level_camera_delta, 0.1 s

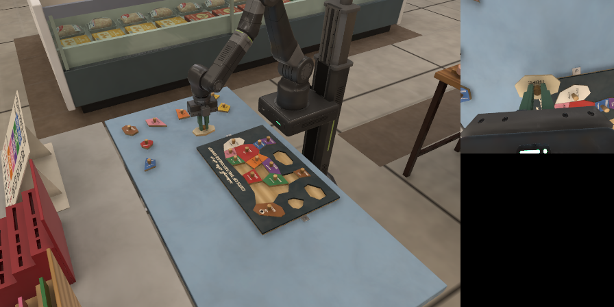R -117 856 1205, -1 100 0, 92 1 39, 13. Base. Camera 945, -1 64 77, 100 1 0

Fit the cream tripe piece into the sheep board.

R550500483501528499487 B500500500
